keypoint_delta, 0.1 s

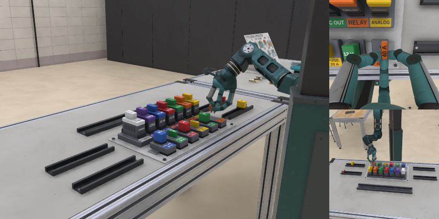R 214 372 1173, -17 97 16, 93 11 34, 3, tips 0 -12 151, 12 7 151, -3 2 148. Base. Camera 1245, 1 31 95, 100 -2 0

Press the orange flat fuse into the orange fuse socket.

R500507489490499495509501502t501521487i474482479m516491488 B500500500
